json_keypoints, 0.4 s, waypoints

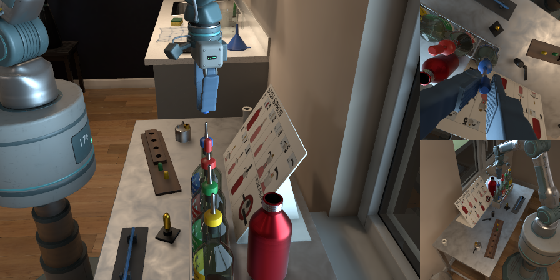R 540 -222 364, -2 2 -100, -29 96 2, 14. Base. Camera 581 -978 707, -4 87 -50, 100 3 -1
{"arm": {"points": [541.8, -224.3, 484.0, 544.7, -238.4, 363.7, 535.0, -206.1, 364.4]}, "base": [0.0, 0.0, 0.000]}

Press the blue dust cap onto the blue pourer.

{"arm": {"points": [544.2, -224.1, 466.2, 545.2, -231.8, 346.0, 539.4, -212.3, 346.4]}, "base": [0.1, 0.0, 0.000]}
